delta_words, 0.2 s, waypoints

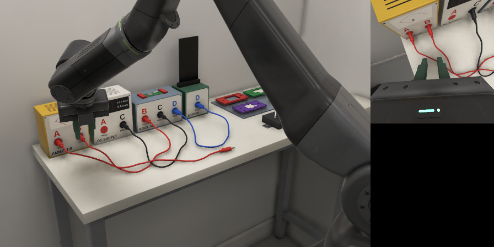R -250 433 895, -15 90 40, 94 0 35, 22. Camera 535, 0 42 91, 100 0 0

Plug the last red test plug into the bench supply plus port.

R right 57 up 4 away 7 cw 14
